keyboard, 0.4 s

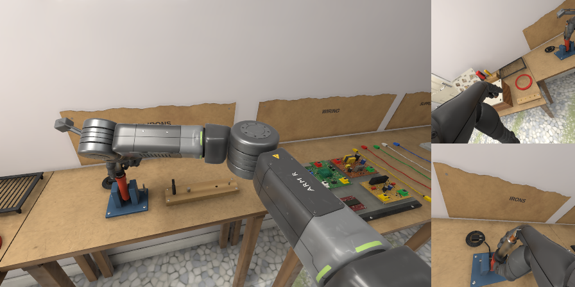R -268 398 449, -31 95 7, 23 1 97, 30, tips 15 22 125, 24 65 126, 7 69 126, -10 43 56, -22 41 51. L -528 167 -40, 0 100 0, 51 0 -86, 96, tips 15 12 123, 21 -106 124, 4 -106 125, -13 -107 122, -28 -104 102. Base. Head -31 28. Camera 559, 3 54 84, 100 -5 0

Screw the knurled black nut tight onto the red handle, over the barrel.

R> d1 f2 k1 q39 j2 z6 thumb 0 2 0 index 0 4 -1 ring 0 -3 9 little 1 -2 5
